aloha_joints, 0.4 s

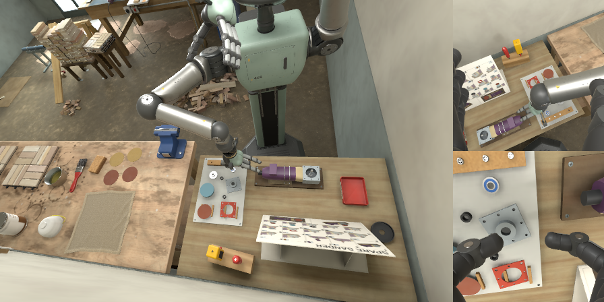R joints 105 49 -114 124 -70 1 84, 434 -212 114, 1 7 -100, 20 98 7, 39, tips 0 -34 131, 23 103 129, 0 23 131, -23 103 129. L joints 163 -1 -82 80 -77 25 -120, 388 -189 707, 69 -39 -61, -58 -80 -15, 126, tips 0 76 145, 23 -74 147, 0 -74 147, -23 -74 147. Torso joints 793. Base. Camera 901 -93 1087, -50 -15 -85, 5 98 -21
[2.849, -0.012, -1.429, 1.395, -1.351, 0.430, -2.089, 1.00, 0.000, 0.076, 0.145, 0.023, -0.074, 0.147, 0.000, -0.074, 0.147, -0.023, -0.074, 0.147, 1.833, 0.858, -1.993, 2.163, -1.221, 0.024, 1.470, 0.31, 0.000, -0.034, 0.131, 0.023, 0.103, 0.129, 0.000, 0.023, 0.131, -0.023, 0.103, 0.129, 0.793, 0.000, 0.000, 0.000]

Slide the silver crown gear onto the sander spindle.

[2.846, -0.009, -1.428, 1.402, -1.350, 0.428, -2.086, 1.00, 0.000, 0.076, 0.145, 0.023, -0.074, 0.147, 0.000, -0.074, 0.147, -0.023, -0.074, 0.147, 1.810, 1.149, -2.055, 2.151, -1.250, -0.056, 1.428, 0.22, 0.000, -0.025, 0.129, 0.023, 0.102, 0.129, 0.000, 0.021, 0.130, -0.023, 0.102, 0.130, 0.794, 0.000, 0.000, 0.000]
